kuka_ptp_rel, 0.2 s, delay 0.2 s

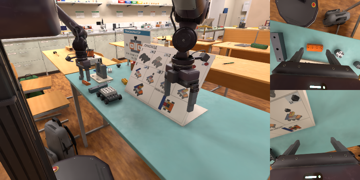R joints 86 58 -107 98 -70 -5 129, 457 -303 133, 0 0 -100, 0 -100 0, 110. L joints 61 86 -112 125 -46 -28 135, 232 329 45, 0 0 -100, -30 96 0, 79. Torso joints 792. Base. Camera 119 -656 402, 39 81 -44, 90 -44 -2

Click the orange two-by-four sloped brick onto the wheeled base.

L: PTP_REL {A1 4.19, A2 -0.85, A3 -5.83, A4 -0.66, A5 2.39, A6 -0.36, A7 -0.41}
L: GRIP(38.6)
